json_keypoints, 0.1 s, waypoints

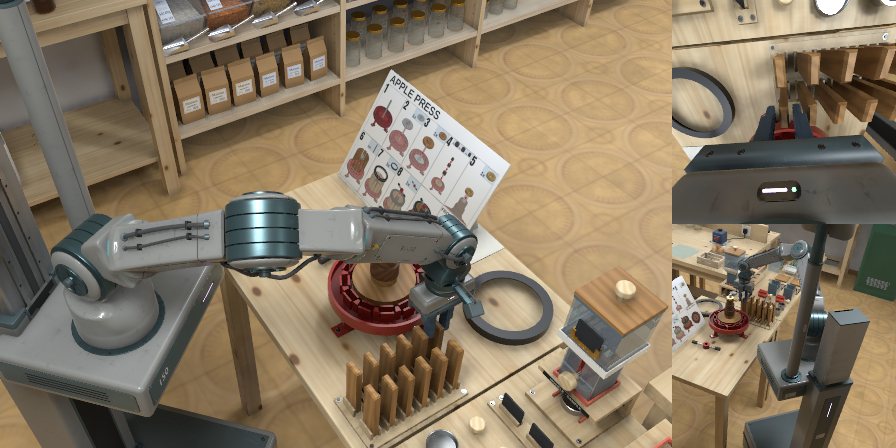R 616 154 906, 0 0 -100, -68 -74 0, 24. Base. Camera 647 -653 1936, -19 69 -70, 97 26 0
{"arm": {"points": [616.0, 153.9, 1025.8, 631.3, 170.3, 905.9, 601.4, 137.9, 905.7]}, "base": [0.0, 0.0, 0.000]}

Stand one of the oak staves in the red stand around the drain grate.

{"arm": {"points": [615.2, 154.9, 1025.6, 623.3, 161.6, 905.7, 609.6, 146.8, 905.6]}, "base": [0.1, 0.0, -0.001]}
